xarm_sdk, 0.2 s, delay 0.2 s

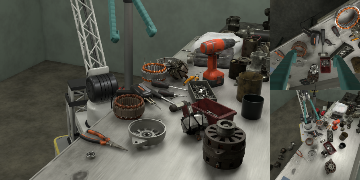R 443 54 265, 61 9 -79, -11 99 3, 150. Camera 1947 -485 715, -86 31 -41, 34 94 0
arm.set_servo_cartesian([442.6, 53.7, 265.3, 178.1, 38.2, -175.0])
arm.set_gripper_position(671)

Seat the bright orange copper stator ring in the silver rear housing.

arm.set_servo_cartesian([428.9, 82.4, 252.8, 156.9, 24.6, -200.8])
